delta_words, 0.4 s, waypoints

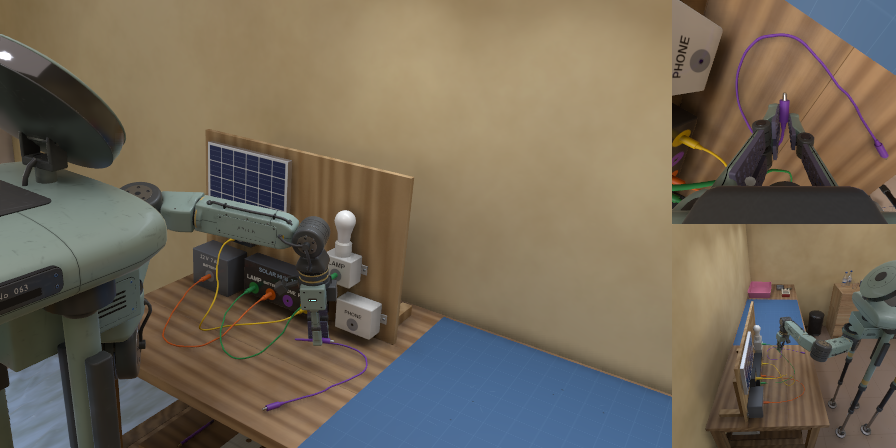R 4 734 1227, 10 99 9, -7 10 -99, 11. Base. Camera 809, 2 36 93, 100 -6 0

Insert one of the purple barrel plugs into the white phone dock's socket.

R right 30 down 10 away 30 tipaway 2 ccw 44 close 11 B500500500
